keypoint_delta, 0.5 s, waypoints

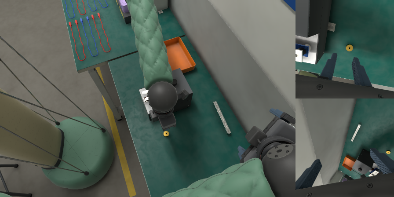R 223 507 160, 18 80 57, -58 56 -60, 110. L -8 733 281, 0 100 0, 34 0 -94, 35. Base. Camera 836, -8 88 46, 100 10 0

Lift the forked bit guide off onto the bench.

R500500501 L466437597500500500500500500 B500500500
